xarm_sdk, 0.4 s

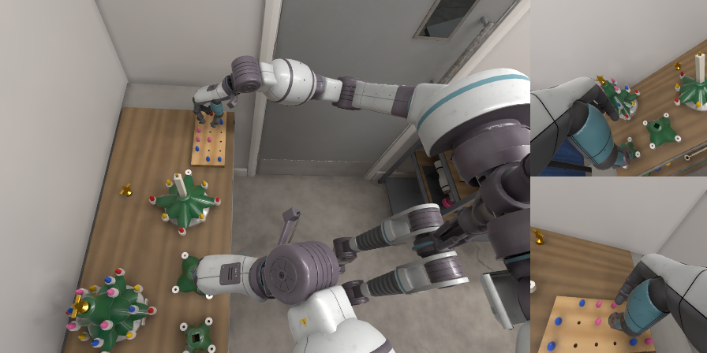R 649 -491 126, 6 15 -99, 89 -46 -2, 8, tips 22 38 153, 24 78 155, 9 55 93. L 621 83 335, 0 0 -100, -100 9 0, 35, tips 22 -20 153, 22 -96 154, 8 -55 93. Base. Camera 614 178 995, -14 -44 -88, -99 12 10
right.set_servo_cartesian([648.6, -491.0, 126.1, -179.1, -9.0, 62.5])
right.set_gripper_position(58)
right.move_thumb(21.9, 37.8, 153.5)
right.move_index(23.6, 78.1, 155.2)
right.move_middle(8.8, 54.6, 92.9)
left.set_servo_cartesian([621.3, 83.0, 335.4, -179.8, 0.2, -94.9])
left.set_gripper_position(252)
left.move_thumb(21.5, -19.6, 153.0)
left.move_index(21.8, -96.0, 154.4)
left.move_middle(8.2, -54.6, 92.8)
base.move(0.0, 0.0, 0.0)

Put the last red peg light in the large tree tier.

right.set_servo_cartesian([638.7, -583.0, 103.6, -179.7, -1.8, 56.1])
right.set_gripper_position(57)
right.move_thumb(21.8, 37.9, 153.5)
right.move_index(23.2, 78.5, 155.2)
right.move_middle(8.7, 54.9, 92.3)
left.set_servo_cartesian([621.3, 82.9, 335.4, -179.8, 0.2, -94.9])
left.set_gripper_position(253)
left.move_thumb(20.8, -19.1, 153.0)
left.move_index(21.8, -96.1, 154.4)
left.move_middle(8.1, -54.6, 92.9)
base.move(0.0, -0.1, 0.0)
